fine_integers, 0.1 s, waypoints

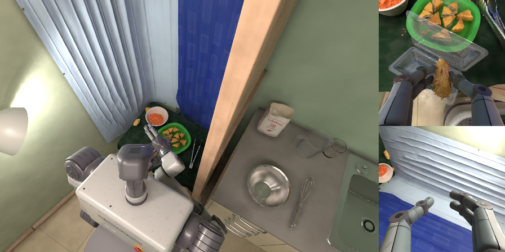R 384 184 612, 49 85 -18, -26 34 90, 30, tips 0 -24 146, 12 23 147, -12 23 147. L 415 242 91, 52 -5 -85, -10 -99 0, 20, tips 0 18 144, 12 -18 146, -12 -19 146. Camera 3 -191 1605, 43 20 -88, 50 -87 5
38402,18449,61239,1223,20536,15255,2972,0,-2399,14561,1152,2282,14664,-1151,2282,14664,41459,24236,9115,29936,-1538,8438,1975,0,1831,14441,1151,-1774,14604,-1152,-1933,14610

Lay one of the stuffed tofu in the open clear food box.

38403,18395,61319,1198,20476,15221,3019,0,-2409,14622,1151,2330,14690,-1151,2330,14690,41397,24463,6544,29939,-1540,8439,580,0,1288,14285,1151,-1321,14493,-1151,-1443,14470
